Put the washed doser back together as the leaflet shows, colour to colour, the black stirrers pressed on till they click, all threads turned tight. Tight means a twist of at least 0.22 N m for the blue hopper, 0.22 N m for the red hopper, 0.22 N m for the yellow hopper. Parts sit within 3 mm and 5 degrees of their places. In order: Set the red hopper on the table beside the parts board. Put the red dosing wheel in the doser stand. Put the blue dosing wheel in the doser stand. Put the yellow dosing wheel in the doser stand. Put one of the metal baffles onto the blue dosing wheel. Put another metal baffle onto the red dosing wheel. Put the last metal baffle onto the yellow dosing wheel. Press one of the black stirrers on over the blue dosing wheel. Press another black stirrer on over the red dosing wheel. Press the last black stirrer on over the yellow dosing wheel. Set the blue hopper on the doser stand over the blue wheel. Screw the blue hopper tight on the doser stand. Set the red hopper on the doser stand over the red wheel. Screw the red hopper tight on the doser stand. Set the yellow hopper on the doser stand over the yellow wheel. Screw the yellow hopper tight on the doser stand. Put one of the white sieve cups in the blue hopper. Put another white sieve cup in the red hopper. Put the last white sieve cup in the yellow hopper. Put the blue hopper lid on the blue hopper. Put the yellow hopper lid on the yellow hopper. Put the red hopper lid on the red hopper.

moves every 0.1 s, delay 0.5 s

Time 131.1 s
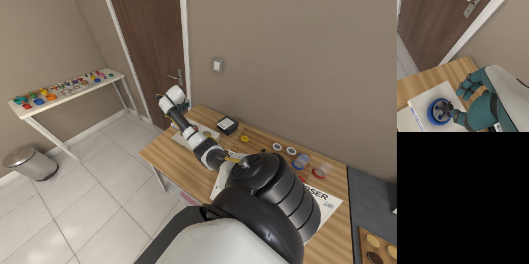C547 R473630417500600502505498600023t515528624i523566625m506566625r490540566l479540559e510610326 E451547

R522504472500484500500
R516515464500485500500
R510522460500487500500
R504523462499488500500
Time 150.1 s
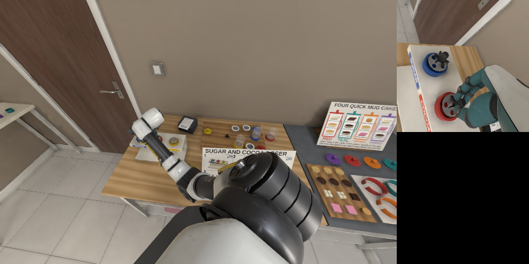C547 R439641377507600503443502582006t514536624i524556625m506557625r490543556l478541551e496623300 E451547

R501521497
R498500501500500500500
hold
hold
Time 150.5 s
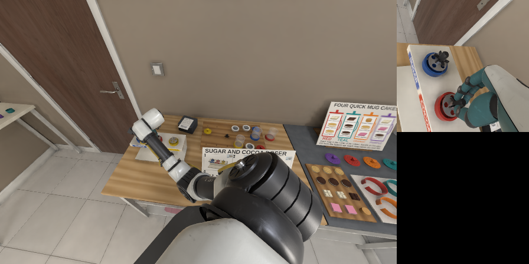C546 R438641378506600503443501582006t514536624i524556625m506558624r490543556l478541551e496623300 E451547

hold
hold
hold
R499499500
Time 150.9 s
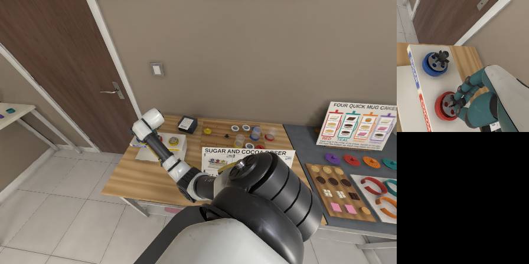C546 R438641378507600503443501582006t515536624i524557625m506558624r490543556l478541551e496623301 E451547

R499497500
R499495500
R499493500
hold
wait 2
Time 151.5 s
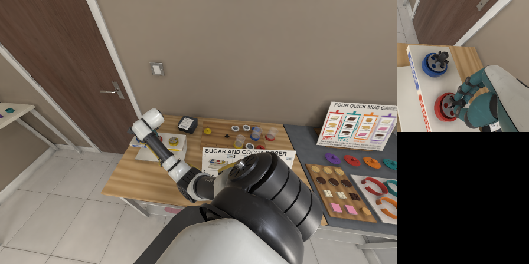C547 R438641377507600503443501582006t515535624i524556625m506557625r490543556l478541551e496623300 E451547

R500498498500500500500
hold
hold
hold
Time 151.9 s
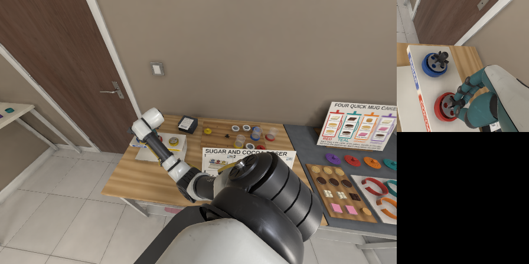C547 R439641377507600503443502582006t515535624i524556625m506558625r490543556l478541551e496623299 E451547

Rt500508498i499498500m500497499
Rt500501500i500499500m500499500
Rt500498500i500502500m500502500
Rt500496500i500504500m500504500
Rt500494500i500508500m500507500r500499501l500499501
Rt500494500i500507500m500507500r500498504l501498503
Rt500497500i500507500m500504500r500499504l501498505
Ri500505500m500501500r500499507
R501495500i500505500
R500486500501500500500i500504501r500499505l500500502
R501477500r500500502l500500502
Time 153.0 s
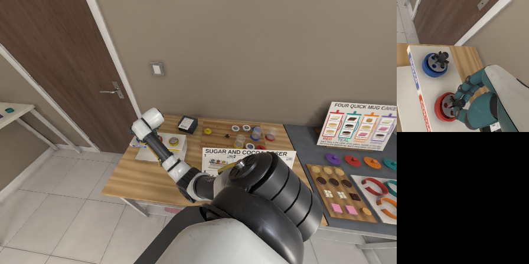C547 R439641377507600503443502582014t515532624i524560625m506562625r490543556l478541551e496623299 E451547

R505473498i500499500r500500502
R515471495500499500500t500499500m500501500l500500502
R530473490500498500500
R545479486500498500500
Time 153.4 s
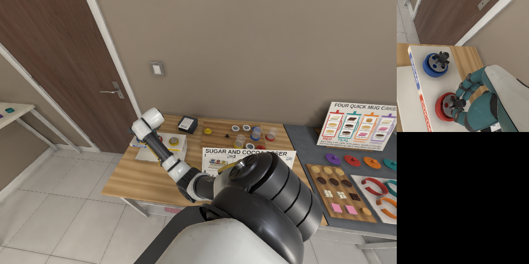C547 R439641377507600503443502582022t515529624i524565625m506566625r490541563l479539556e496623300 E451547

R555488483500498500500l501500501
R559495484499499501500
R559501488499501501500
R556505495499502500500
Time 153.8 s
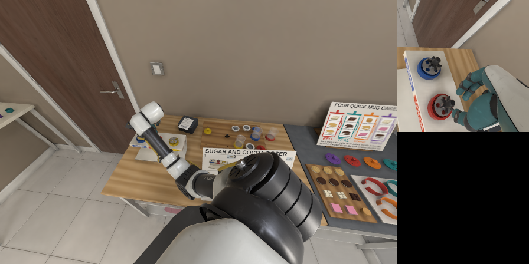C547 R441631377507600504442501582023t515529624i524567625m506566625r490540566l478539558e496622302 E451547

R550512506499503500500
R544518517499504501500
R539524529
R536526536500502501500
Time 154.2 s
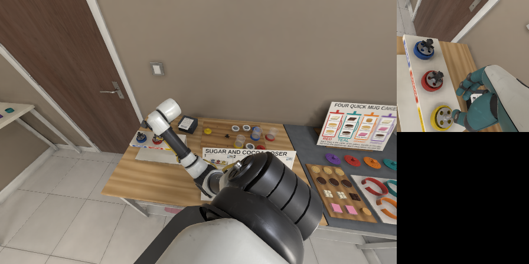C547 R460626372506600504440500580024t515528624i524567625m506567625r490540566l479539559e516626305 E451547

R534527540500502501500
R534527541500502501500
R536527540
R539526538500501501500
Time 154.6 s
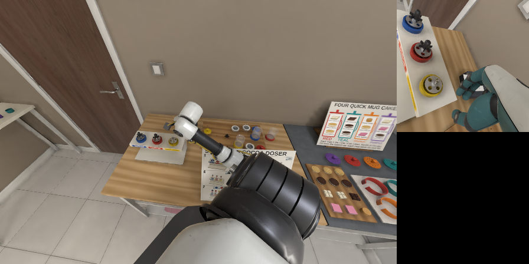C547 R480631374505600503444500583024t515528624i524567625m506567625r490540566l479539559e553617314 E451547

R543526535501502501500
R546525532501502501500
R548523529501502501500
R549519528500502501500
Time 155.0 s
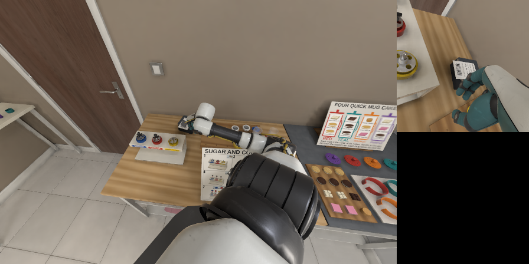C547 R494642389504600502446500584024t515528624i524567625m506567625r490540566l479539559e572598321 E451547

R551516525
R553514522
R556514516501500500500
R554515508501499501500
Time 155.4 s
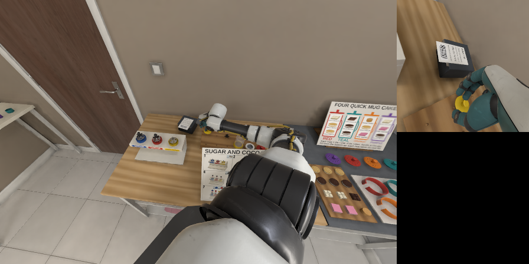C547 R511653404503600502447500585024t515528624i524567625m506567625r490540566l479539559e577590323 E451547

R548518498500497501500
R537519491500495501500
R522517490500495500500
R510512492500496500500
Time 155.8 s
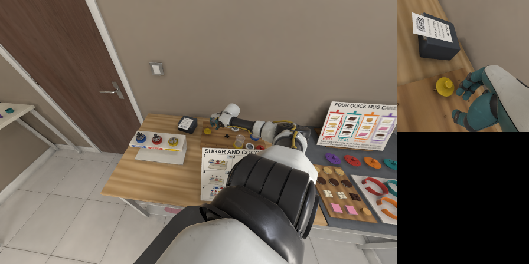C547 R531660414502600502449500586024t515528624i524567625m506567625r490540566l479539559e578586325 E451547

R501507494
R499503496
hold
R499498498500500500500
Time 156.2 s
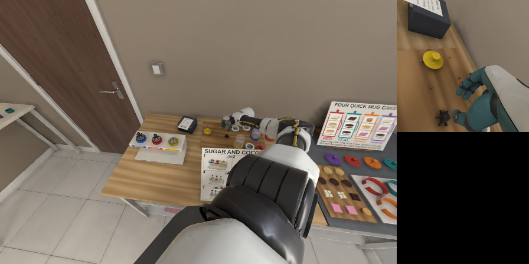C547 R550668416500600502446498584024t515528624i524567625m506567625r490540566l479539559e579582325 E451547

hold
hold
hold
hold
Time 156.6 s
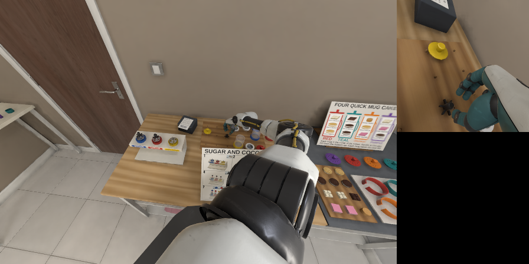C547 R553672414499600502443498582024t515528624i524567625m506567625r490540566l479539559e579585325 E451547

hold
R498497499
hold
R498498498
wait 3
R498501498
R498505498
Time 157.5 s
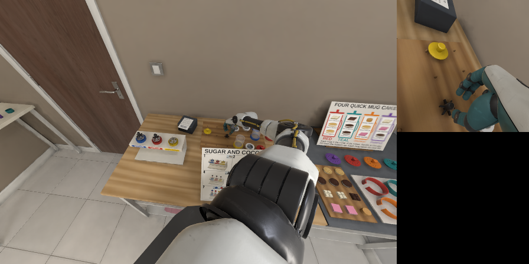C547 R552672414499600502443498582024t515528624i524567625m506567625r490540566l479539559e578585325 E451547

R498510498
R498514498
R498514498
R498512498t500505500i500496500m500495500
R498507499
R498504498m500495500
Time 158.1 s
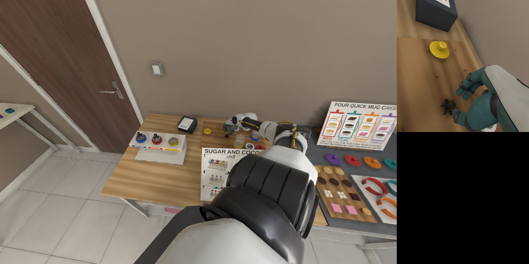C547 R552674414499600502443498582024t515528624i524567625m506567625r490540566l479539559e578586324 E451547

R499501498t500504500i500496500m500495500
Rt500504500i500496500m500495500
Rt500504500m500495500
Rt500501500i499500500m500499500
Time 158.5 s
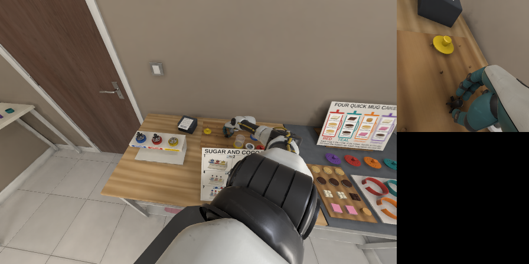C547 R552680414499600502443498582020t515530624i524565625m506564625r490540566l479539559e574593323 E451547

Rt501505498i499498499m500498498r500500499l500500499
Rt501508497i499497499m500497498r500500497l500500497
hold
R499494499t501511496i500495498m500496498r500500497
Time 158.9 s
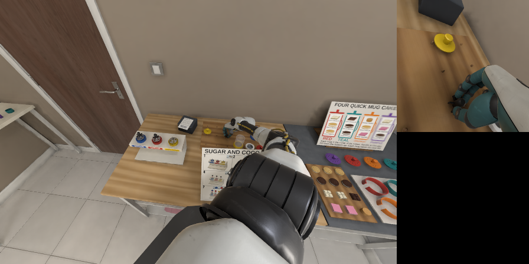C547 R552681414499600502443498582012t515533625i524561625m506559626r490540566l479539559e572595323 E451547

R499490499499501500500t501513496i499494498m499495498r500500497l501501498
R495483498499503500500i499495498l501501498
R488476497500505499500i499494498r500500497l501501498
R477473494500507499500t501508497r500500497l500500498
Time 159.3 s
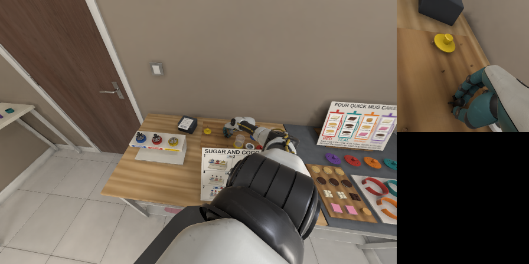C547 R552681414499600502443498582011t515533624i523561625m506558625r490540564l479539558e572595323 E451547

R466472493500508500500l500500498
R458474491500509501500r500501497l500500498
R452474488500508501500
R448474484500508500500
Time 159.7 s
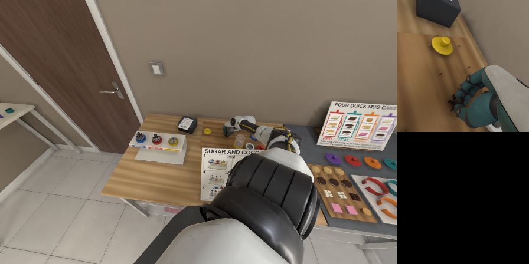C547 R551678414499600501445499583006t515537623i523561625m506556624r490540561l479540555e574593323 E451547

R448472481500508500500t501508498r499501498l500501499
R449469480500508501500
R453467479500506501500
R454464478500505500500
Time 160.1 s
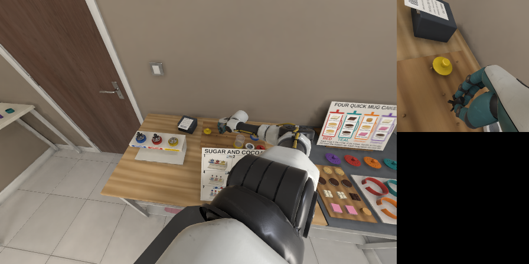C547 R538668412500600501454499589006t515537623i524561625m506556624r490541558l479540553e580586322 E451547

R457463475499504500500
R460463473499504500500
R464464467499505500500
R467465463500506500500
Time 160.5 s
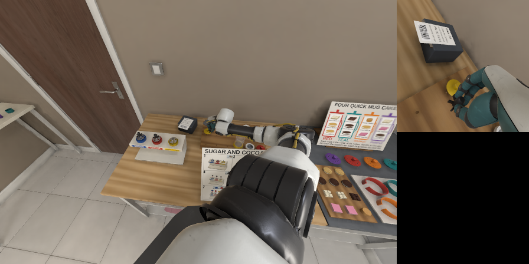C547 R521659405500600501462499593006t515537623i524560625m506556624r490542556l479541552e580586322 E451547

R469466459500506500500
R469468459500506500500
R470476467499505500500
R470483476499505499500
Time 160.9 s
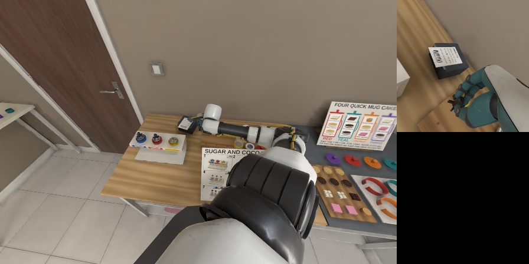C547 R502643394499600501469499595006t515537623i524560625m506556624r490542556l478541551e578589323 E451547

R470488484499505499500
R465494491500507499500
R460499498500508499500
R457504500499509499500
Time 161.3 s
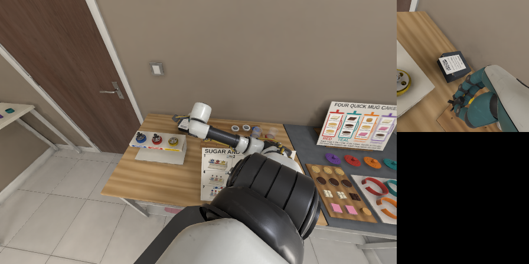C547 R491630379499600502477498597006t515537623i524560625m506556624r490542556l478541551e568604319 E451547

R459511500500509499500
R467517499500508500500
R479518499501506500500
R490513499501504500500
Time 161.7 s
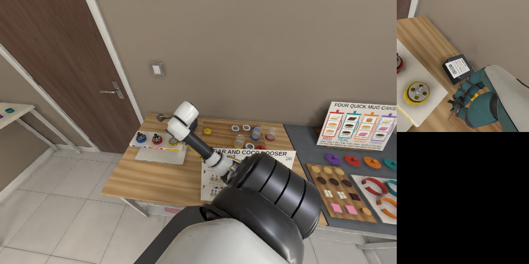C547 R479626374499600501486499599006t515537623i524560625m506556624r490542556l478541551e537625309 E451547

R497507499
hold
hold
hold
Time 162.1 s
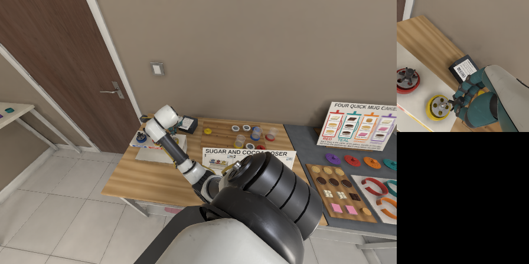C547 R465631374499600500497500600006t515537623i524560625m506556624r490542556l478541551e510628299 E451547

hold
Rt500508498i499493498r500501499
R500499498
hold
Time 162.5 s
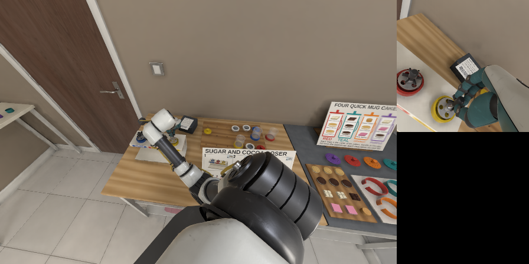C547 R464634374500600501500499600006t515537623i524560625m506556624r490542556l478541551e507628297 E451547

R501499499
Rt500510497i499493498m500496499l500501500
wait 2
R500499498502500502500i498492498m500495498
R501499497504500504500
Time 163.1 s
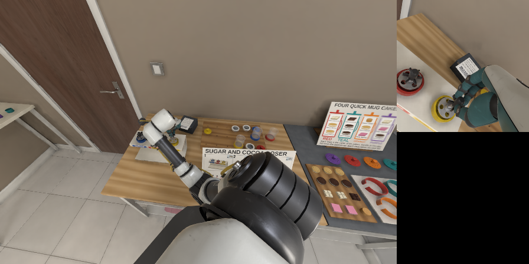C547 R464634374500600501500499600006t515537624i524560625m506556624r490543556l478541551e508628296 E451547

R502500497505500504500
R502499498504500503500
hold
hold
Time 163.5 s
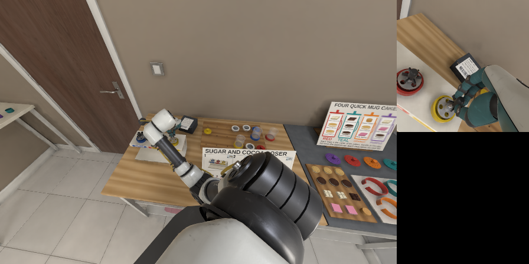C547 R464635374500600501500499600006t514537624i524560625m506556625r490543556l478542551e508628297 E451547

hold
hold
R499501499
R498503500
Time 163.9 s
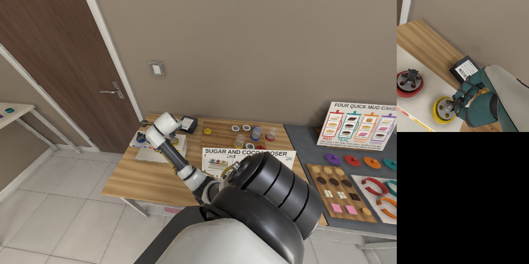C547 R464635374495600506500494600005t514537624i523560626m506556625r490543556l478542551e511630294 E451547

R498504500
R499504500
R500505499
R500505499
R500505498
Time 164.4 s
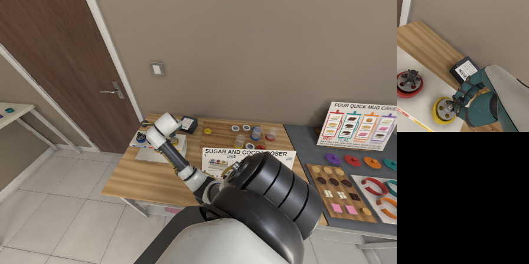C547 R464635374494600507500493600005t514537624i523560626m506556625r490543556l478542551e511630294 E451547

R500504498
R500505499
R499505499
R500505499
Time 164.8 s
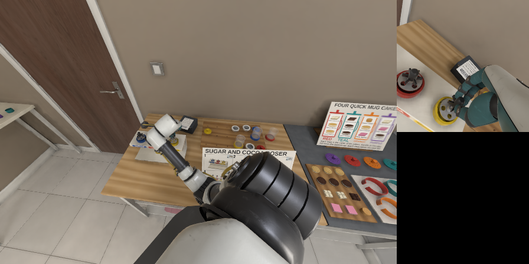C547 R464638374495600507500493600005t514537624i523560626m506556625r490543556l478542551e512630293 E451547

R500505498
R500507498
R500509498
R500511498
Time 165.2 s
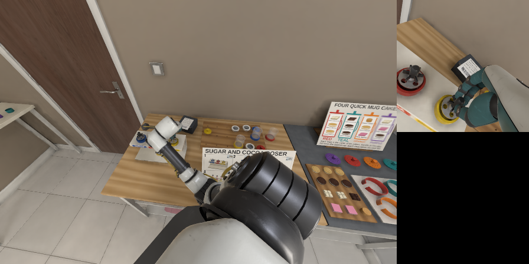C547 R464640374495600507500493600005t514537624i523560626m506556625r490543556l478542551e513631292 E451547

R500513498
R500515498t502511496
R500517497i500495498
R500519497
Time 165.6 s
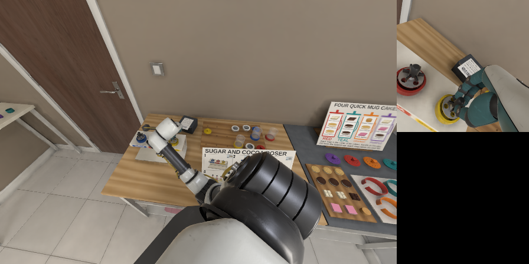C547 R464641375494600508500492600005t514537624i523559625m506555625r490543556l478542551e513631292 E451547

R500521497
R498500501500500500500
hold
hold
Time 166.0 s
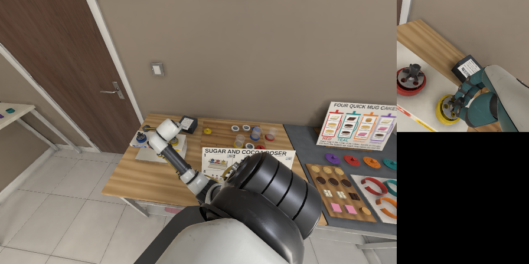C546 R464642375493599509500491600005t514536624i523559625m506555624r490543556l478542551e514631292 E451547

hold
hold
hold
R498498500
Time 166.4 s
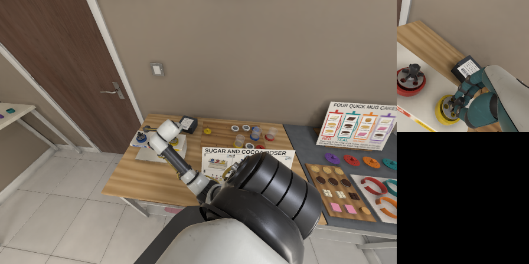C546 R464642375493599510500490599005t514537623i524559625m506555624r490543556l478542551e514632292 E451547

R498496500
R498495500t503513496
R498494500500500500500
hold
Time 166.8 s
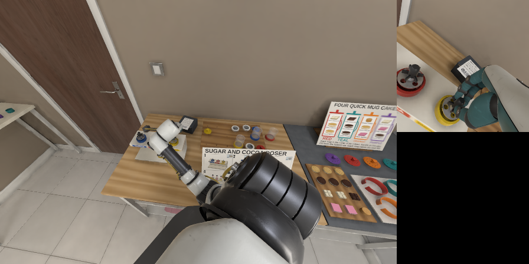C547 R464641375493599510500490599005t514535624i524558625m506554624r490543556l478542551e514632291 E451547

R498494501
hold
hold
R499499499500500500500
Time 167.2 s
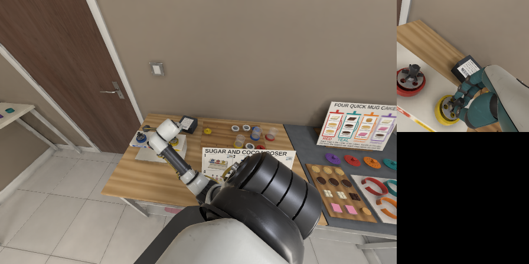C547 R464641374493599509500491600005t514535624i524558625m506554624r490543556l478542551e514631291 E451547

hold
R499498499
hold
R499499499
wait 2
